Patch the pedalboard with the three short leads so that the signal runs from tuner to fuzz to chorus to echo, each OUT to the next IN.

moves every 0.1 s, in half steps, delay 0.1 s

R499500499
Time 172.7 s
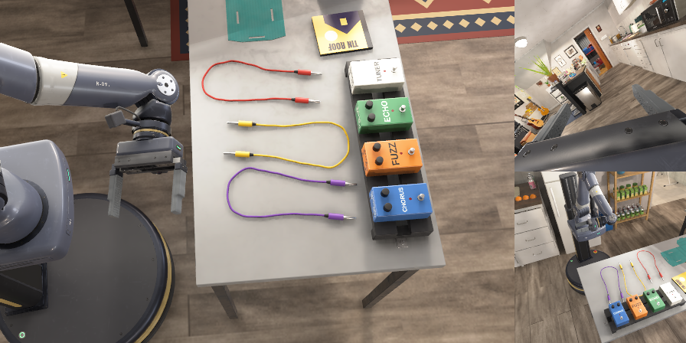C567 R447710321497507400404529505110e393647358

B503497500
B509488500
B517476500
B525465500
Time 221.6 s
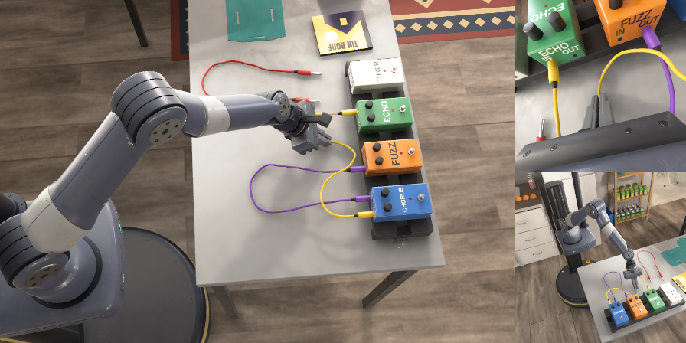C567 R536785390561579503505500400003e452678355

R428500486
R441504487
R455506491
R472504494
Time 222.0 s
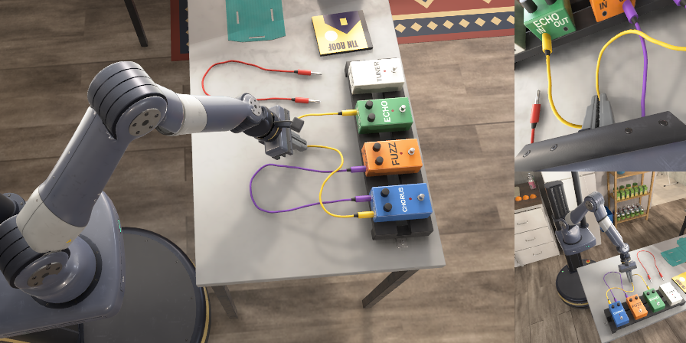C567 R522786388561579504506500400003e446672355

R487500495500500500525
hold
hold
hold
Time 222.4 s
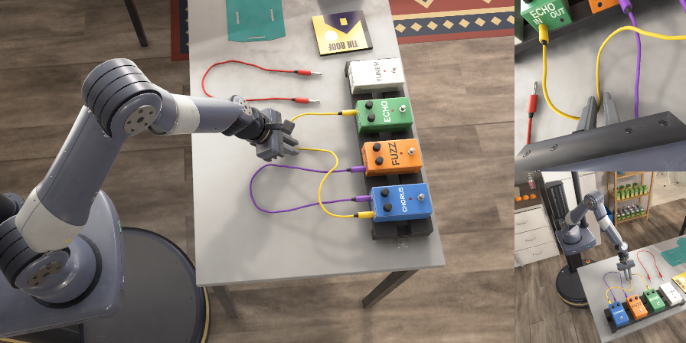C567 R518786387561579504506500400019e445671355

hold
hold
hold
hold
R499474499
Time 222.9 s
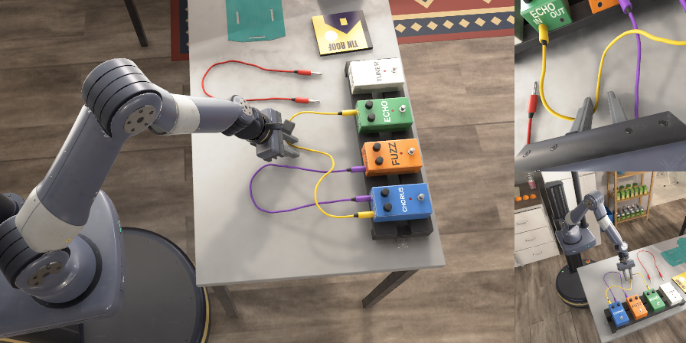C567 R518786387561579503506500400028e445671355

R499446501501502499500
R494420520502506493500
R491414542500510486500
R483436572499512482500
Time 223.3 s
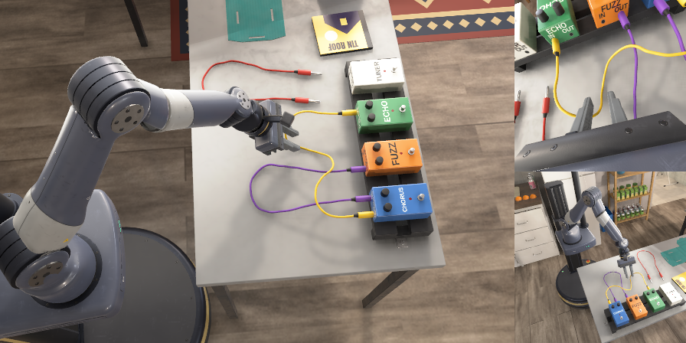C567 R518776389563578503504501400028e440665353

R478474596496514482500
R475506607496514482500
R475522604498514480500
R478528582500510483500
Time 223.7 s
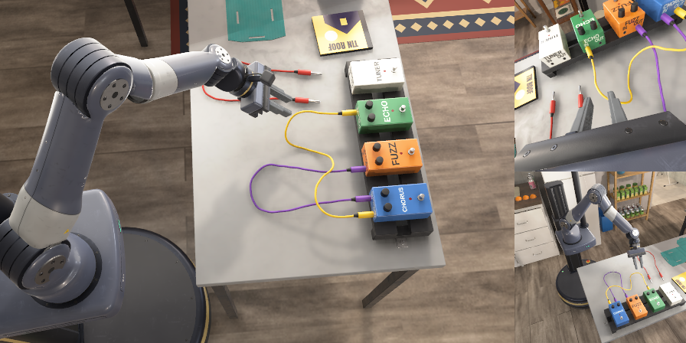C567 R513769409573568495493499400028e433669365

R483526555502506487500
R491518531
R497508511500502497500
hold
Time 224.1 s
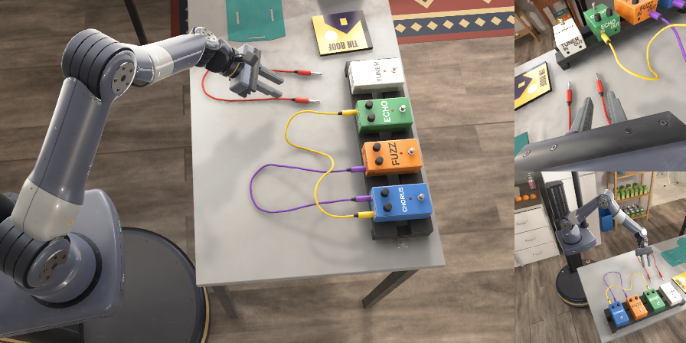C567 R510774422579561490488500401028e431680376

R499500499
hold
hold
R510502496
R523504495501498499500
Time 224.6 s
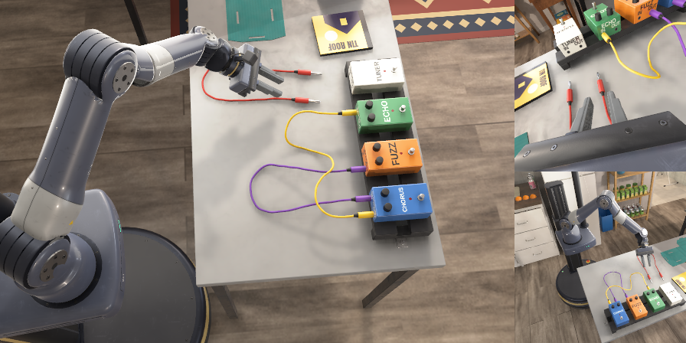C567 R510775423579561490487500401028e431681377

R536512494
R543520492501498499500
R540530492500498500500
R534536492499498499500
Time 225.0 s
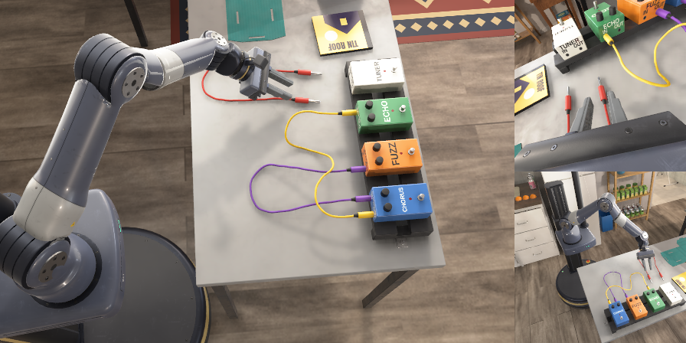C567 R517778422579560491488501401028e435684377

R524532496
R516524496
R509514497
R503506497
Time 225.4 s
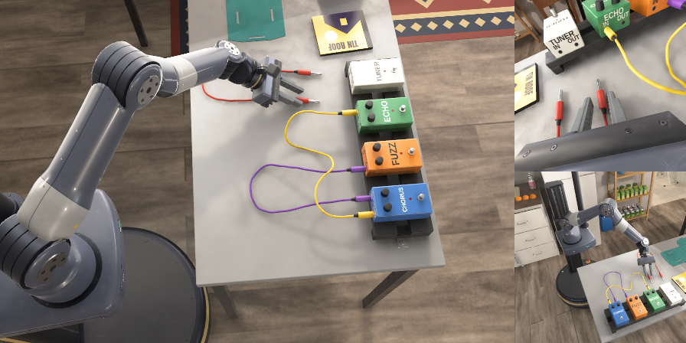C567 R523785421580560491489500401028e440691378

hold
hold
R499498499500500500472
hold
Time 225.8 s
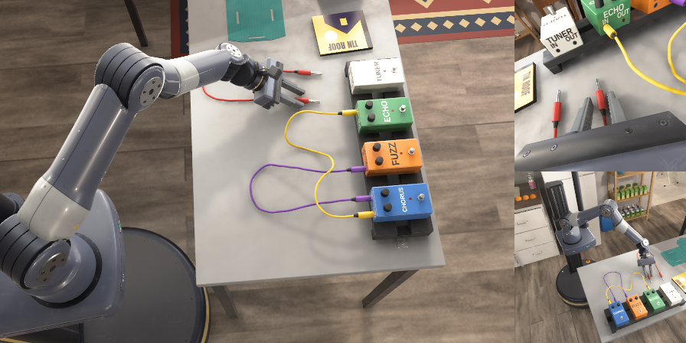C567 R524786421580560491489500401028e440692378

hold
hold
hold
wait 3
R496474498
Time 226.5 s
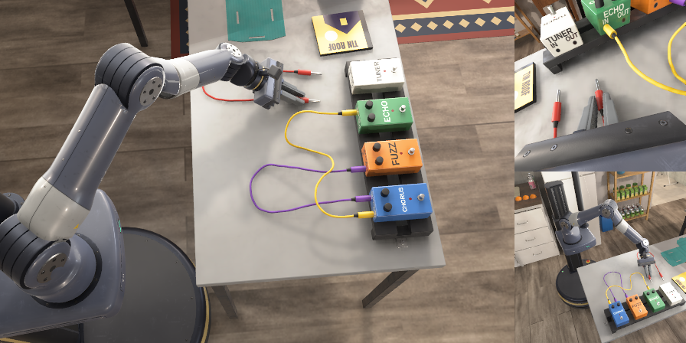C567 R524786421580560491489500401012e440692378

R493448498
R492420494501496499500
R495406483502494496500
R504418452502490493500
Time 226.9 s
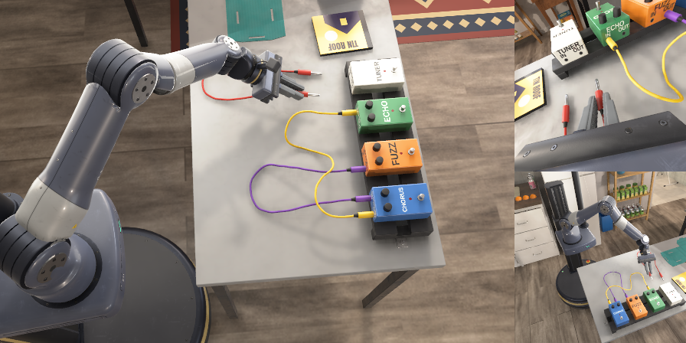C567 R523776421580559492490500400012e438685375

R516446421500488492500
R523474403499488496500
R525494399497490500500
R528510396499490501500
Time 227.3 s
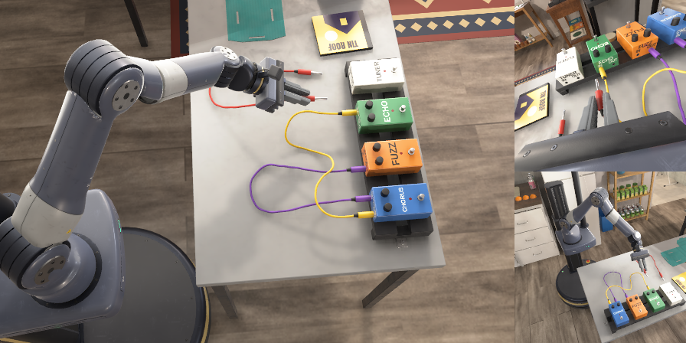C567 R526764406583556499499501400012e437671363

R532522400498492504500
R537532409500494506500
R543540417500496506500
R544538444500496506500
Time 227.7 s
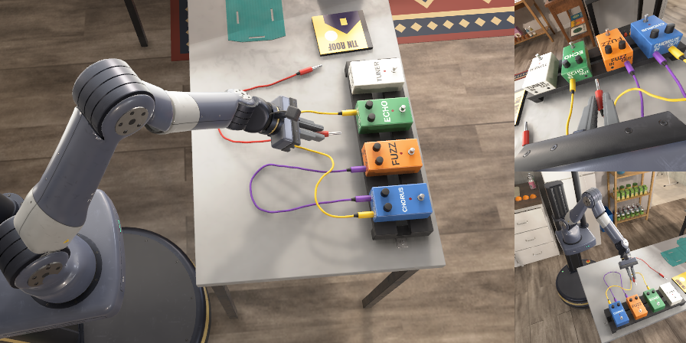C567 R533768385581558504506500400012e444668351

R542528474
R527514491
R513502499
R503498500
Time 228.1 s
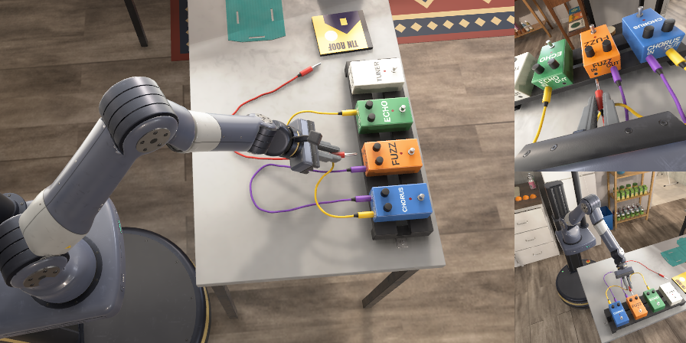C567 R542775377580560506507499400012e451672348

hold
hold
hold
R503496497
R510494496
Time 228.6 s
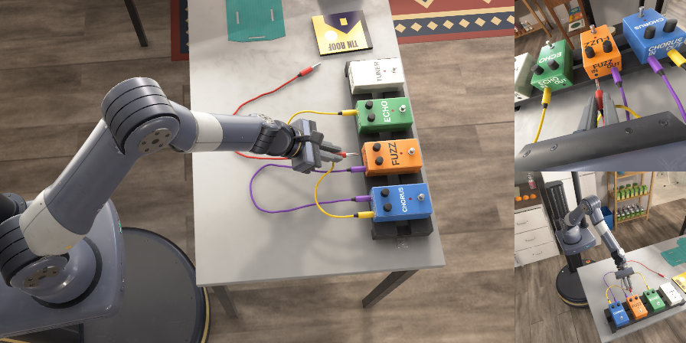C567 R543775377580560505507499400012e452673348

R510496496
R509498497
R510498499
R510498499
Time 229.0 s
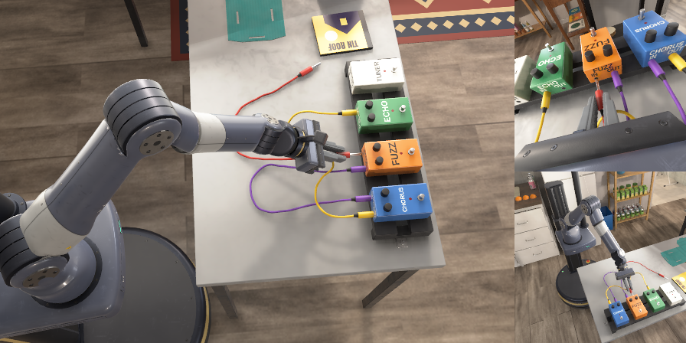C567 R545775377580560505507499400012e452673347

R506498500
R501496499
hold
hold
R506496500
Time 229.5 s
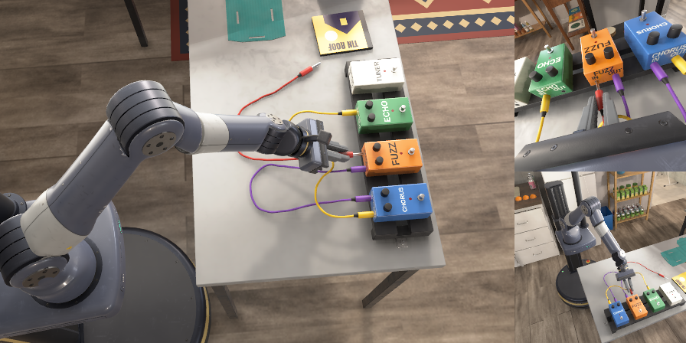C567 R546775377580560505507499400012e453674347

R514496500501500499500
R520496500
R523496500
R521496502
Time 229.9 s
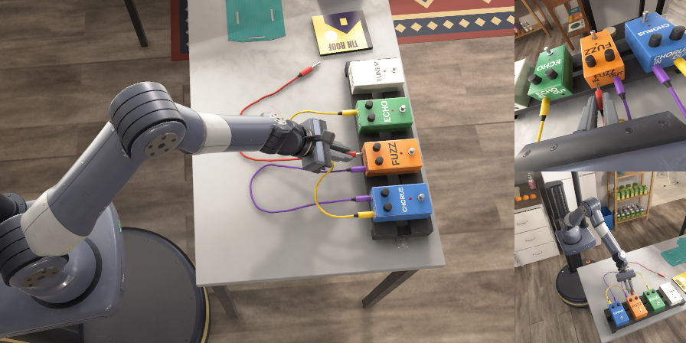C567 R549775377580560506507500400012e454675347

R518496502
R524496502
R527496502
R524496502501498499500
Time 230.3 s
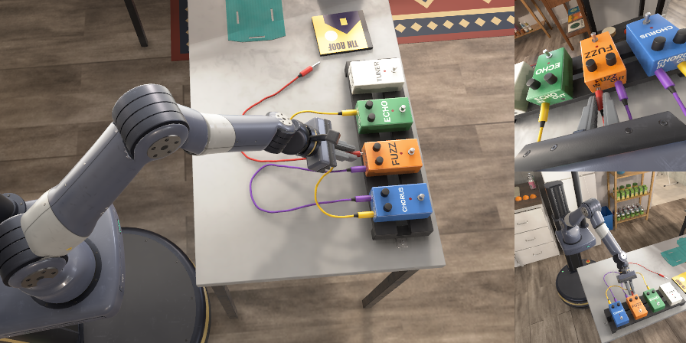C567 R551775377579561505507500400012e455677347

R521496502
hold
hold
R511494500
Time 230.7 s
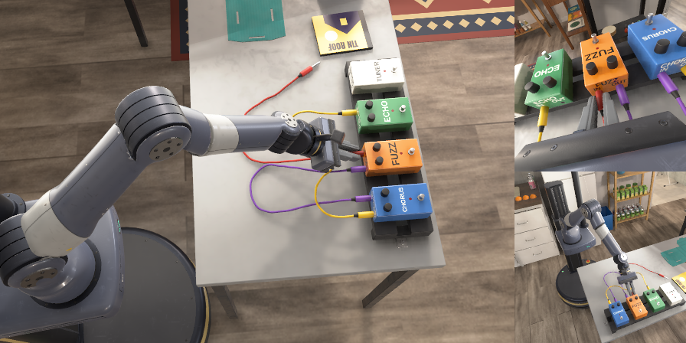C567 R553775377579562506507500400012e456677347

R506494500
R504494502
hold
hold
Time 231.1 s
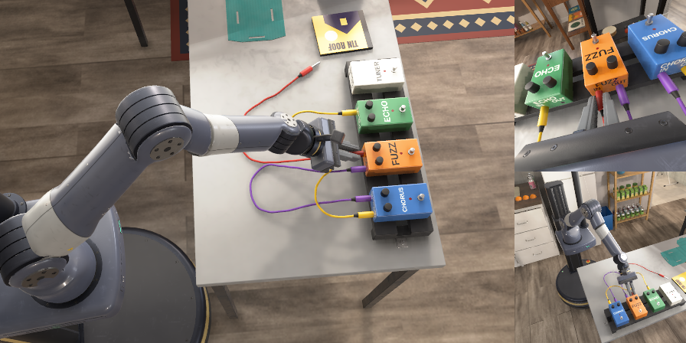C567 R553775377579561506507500400012e456677347

R500494500
R497494500500500497511
hold
hold
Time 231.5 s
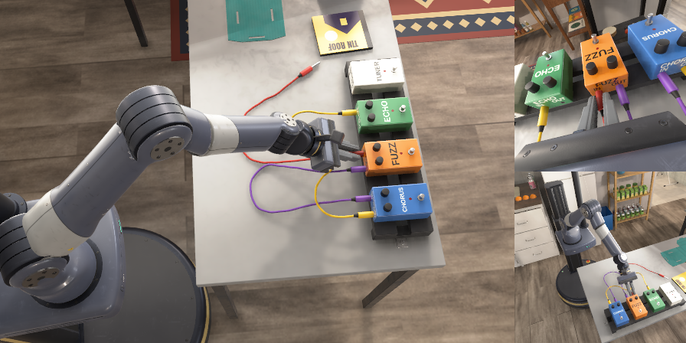C567 R553775377579561506507500400012e456677347

hold
hold
hold
R486478497
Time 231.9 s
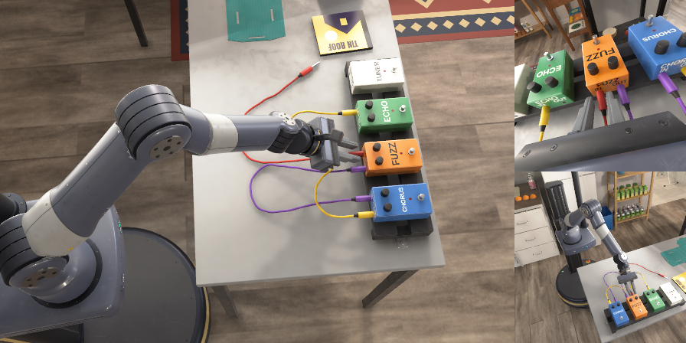C567 R552774378580560506507500400023e456677347

R473456501500498500500
R460442527503490497500
R448444558503480494505
R442462581502474496500
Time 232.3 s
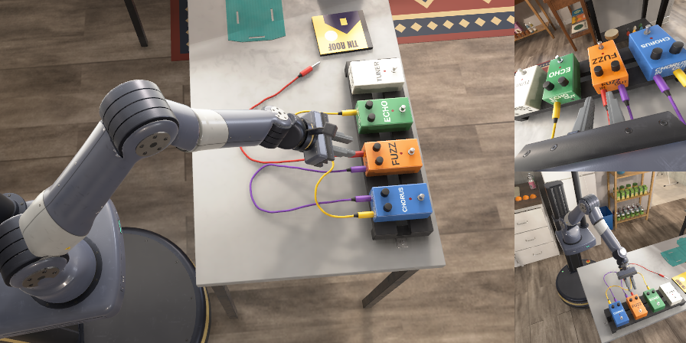C567 R547767380580559509511501401023e450670346

R441484592501472499500
R443500599500470500500
R443508599500470500500
R446516596500472500500
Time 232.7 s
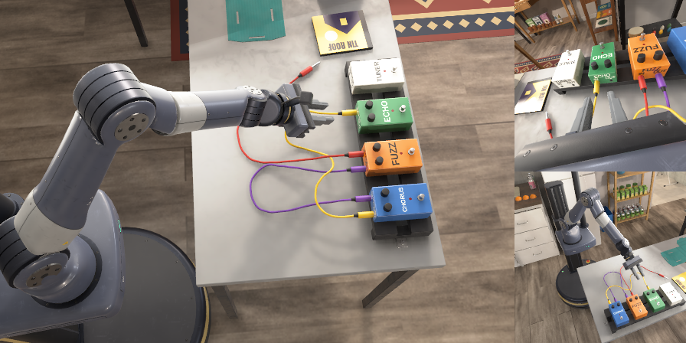C567 R534762400577558526531501405028e443666351

R446524596499474501500
R447532595500474503500
R448536591500474503500
R457534571499480501500
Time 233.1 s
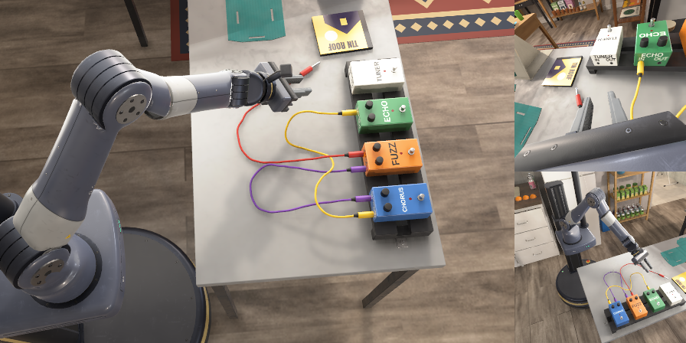C567 R523768422570559541550500413028e441670359

R469528552499486501500
R481518529
R493506510500496500500
hold
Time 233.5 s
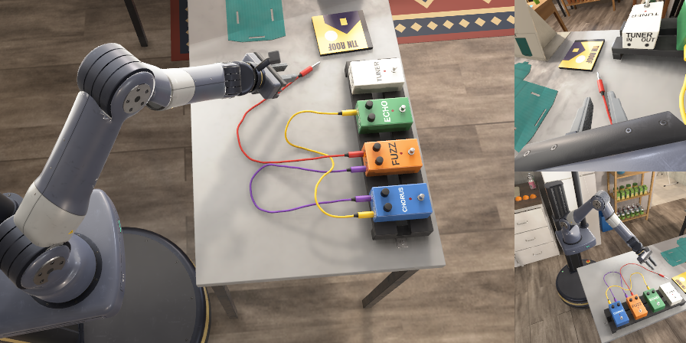C567 R516775434564560547559500419028e440676366

R499498499
hold
hold
R510500504
R521504510
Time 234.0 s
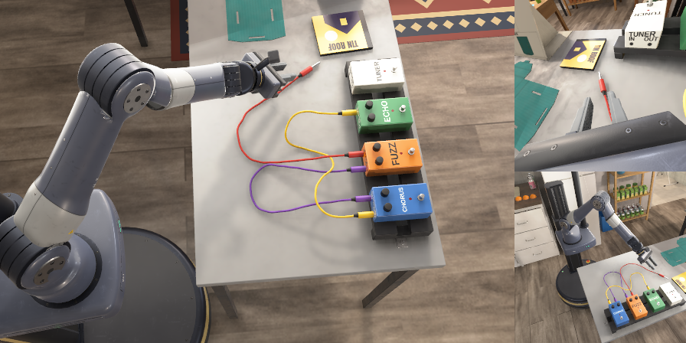C567 R515775435564560548560500420028e440676366

R531514518
R536520521
R536530521503498500500
R529534519
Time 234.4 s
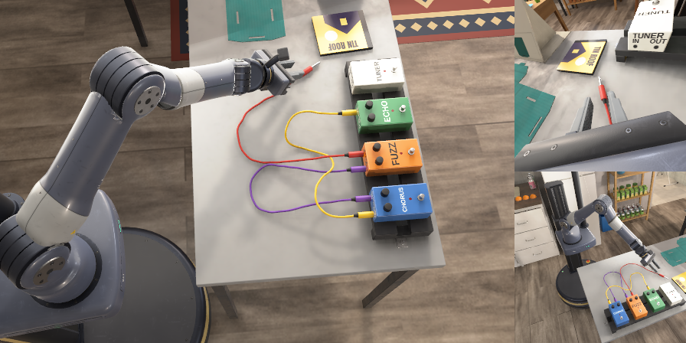C567 R522778439564560548560500420028e444682368

R519530515500500500500
R513524510
R507512504
R503504500
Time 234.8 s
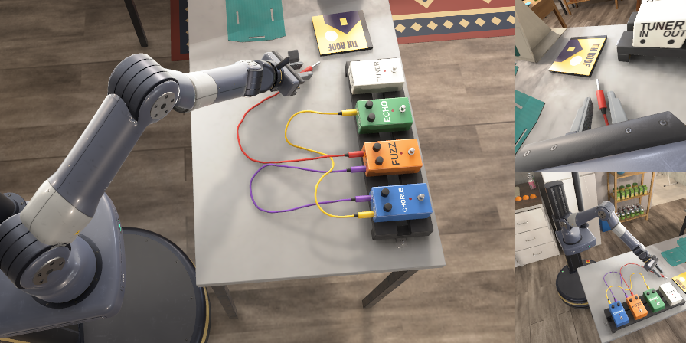C567 R527785442564560548561500420028e448690371

R500500500
hold
hold
R499496499500500500472
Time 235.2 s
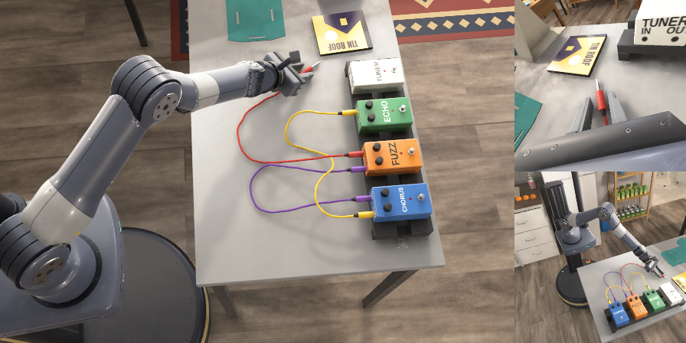C567 R527786443564560548560500420028e448692371

hold
hold
hold
hold
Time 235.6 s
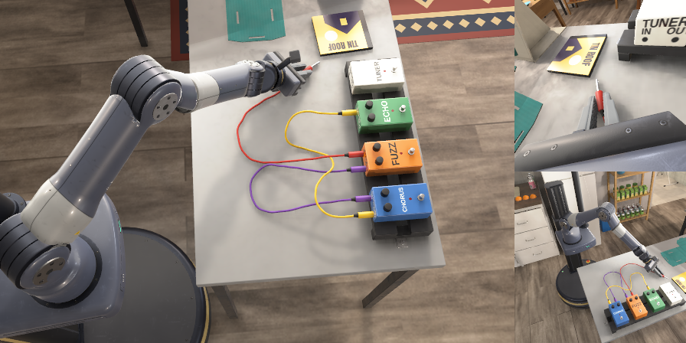C567 R527786443564560548560500420013e448692371

hold
R497486497
R499474496
R502456487501510499500
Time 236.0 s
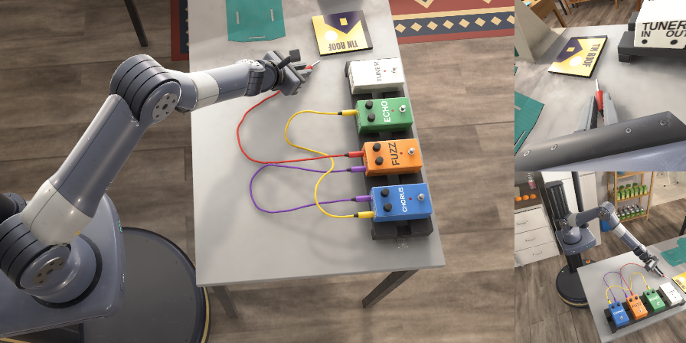C567 R527784443564560548560500420013e448691371

R505448473501524499500
R508454451500538500500
R514472428497548500500
R522486421496554501500
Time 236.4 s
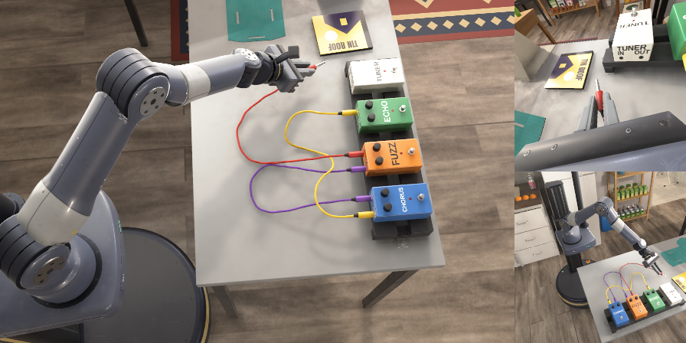C567 R529775435573560534542500409013e444684369

R527494430497552503500
R535500453500540503500
R539504474501526501500
R527504491501512499500
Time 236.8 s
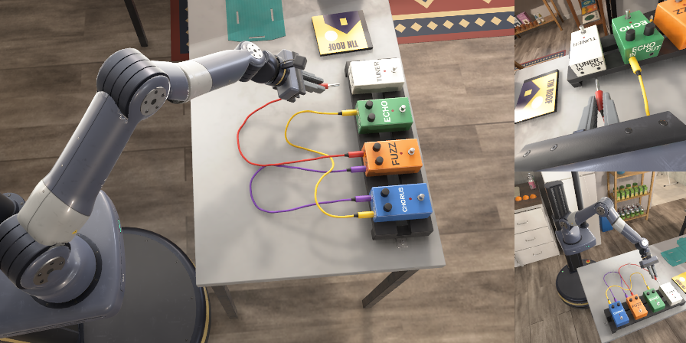C567 R536774423578562508510500401013e444685370

R513500496
R504496499
R501498499500500500500
R499498499
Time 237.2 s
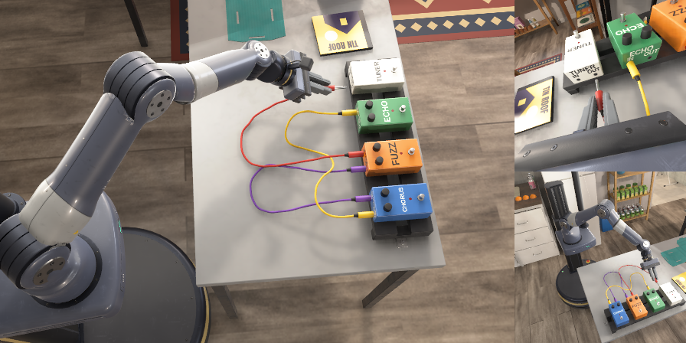C567 R539775422579561506507500400013e446688370

hold
hold
hold
R507496499
R514494497501502499500
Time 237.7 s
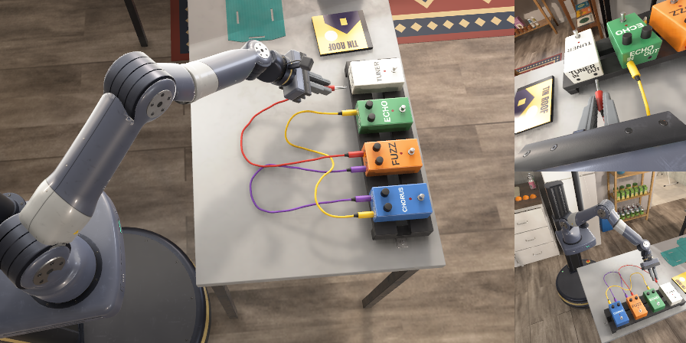C567 R539775422579561506507500400013e446688370

R514496497
R510498499
R508496500
R510496499
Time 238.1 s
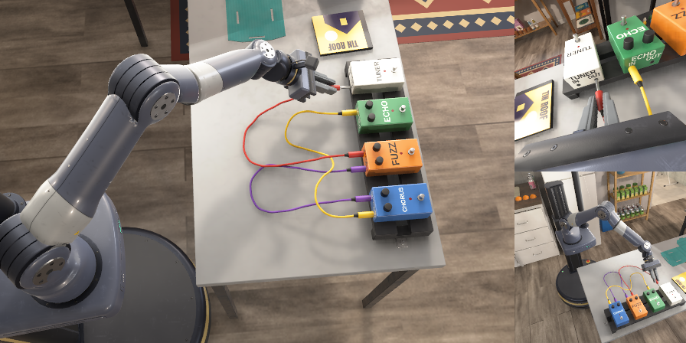C567 R542775422579561505506501400013e448690370

hold
hold
R499498499
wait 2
R506496500
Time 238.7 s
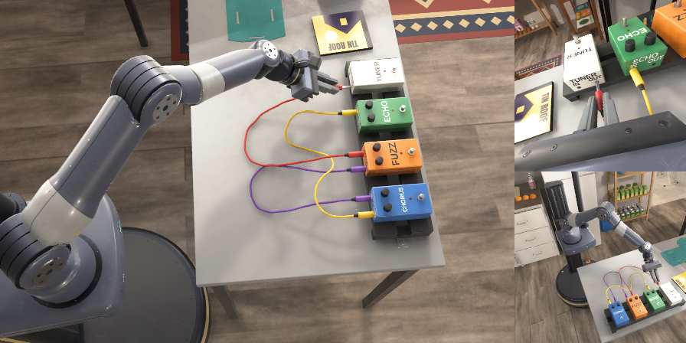C567 R544775422579561505506501400013e448691370

R514496500
R520496500
R523496500
R521496499
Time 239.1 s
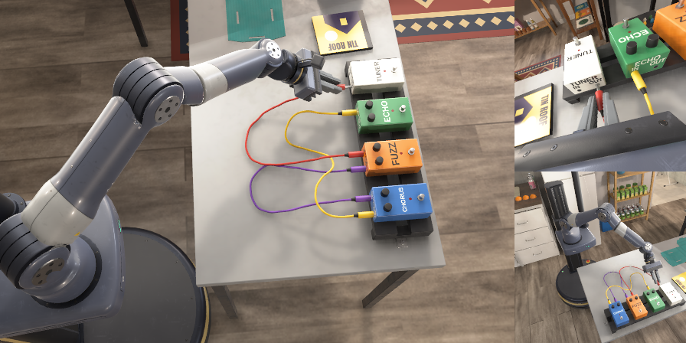C567 R546775423579561505506501400013e449692370

R520496500
R525496501
R531496501
R532496502502498496500
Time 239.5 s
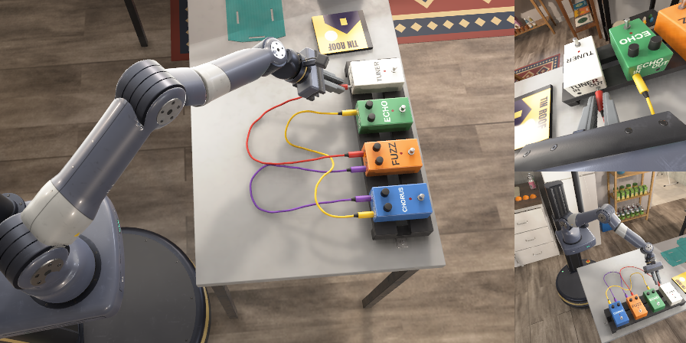C567 R547775423578562504506500400013e450694370

R527494502
hold
hold
R511494500
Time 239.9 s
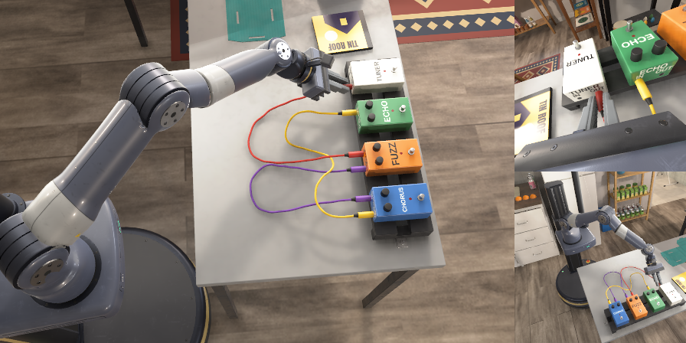C567 R550775423578562505506500400013e452696370

R506494500
hold
R506494500
hold
